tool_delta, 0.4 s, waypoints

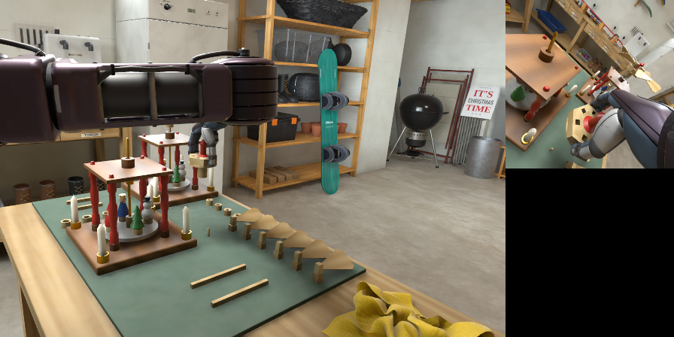R -103 216 849, 1 100 0, -64 0 77, 58, tips 13 5 104, 20 76 105, 5 75 105, -8 35 47, -18 35 43. Base. Camera 422, 1 26 96, 100 -6 0

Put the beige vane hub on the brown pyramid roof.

R566529420500500500486t500513500i499495500m500493499r499501500l500499501 B500500500
